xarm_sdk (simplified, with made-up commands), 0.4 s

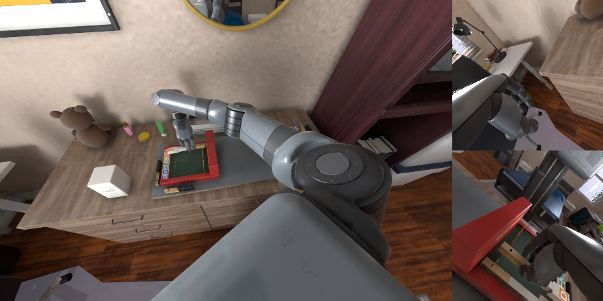R 581 -221 93, -5 -1 -100, -92 39 4, 8, tips 17 36 123, 25 61 124, 6 59 124, -14 42 57. L 439 454 175, 1 -1 -100, -90 -43 -1, 23, tips 17 -27 124, 25 -67 125, 6 -67 125, -14 -68 121. Base. Head -38 52. Camera 110 -81 650, 49 -36 -79, -61 -79 -2
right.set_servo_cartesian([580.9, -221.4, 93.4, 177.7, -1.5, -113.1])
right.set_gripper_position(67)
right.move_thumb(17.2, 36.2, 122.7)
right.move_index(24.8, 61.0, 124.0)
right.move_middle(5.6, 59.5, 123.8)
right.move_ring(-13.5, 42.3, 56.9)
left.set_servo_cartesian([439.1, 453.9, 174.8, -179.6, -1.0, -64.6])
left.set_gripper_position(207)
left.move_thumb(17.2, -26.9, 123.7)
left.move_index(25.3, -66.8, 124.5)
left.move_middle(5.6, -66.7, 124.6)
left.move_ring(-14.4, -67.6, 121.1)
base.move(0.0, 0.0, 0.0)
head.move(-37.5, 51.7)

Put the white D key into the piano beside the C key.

right.set_servo_cartesian([577.4, -225.9, 85.8, 177.8, 0.8, -113.1])
right.set_gripper_position(0)
right.move_thumb(19.4, 55.4, 115.1)
right.move_index(23.9, 51.5, 120.6)
right.move_middle(5.6, 49.4, 119.1)
right.move_ring(-13.3, 41.5, 57.4)
left.set_servo_cartesian([439.8, 452.7, 174.8, -179.5, -1.1, -64.6])
left.set_gripper_position(208)
left.move_thumb(17.2, -26.6, 123.7)
left.move_index(25.4, -66.5, 124.9)
left.move_middle(5.6, -66.8, 124.7)
left.move_ring(-14.9, -68.0, 121.2)
base.move(-0.1, 0.1, 0.0)
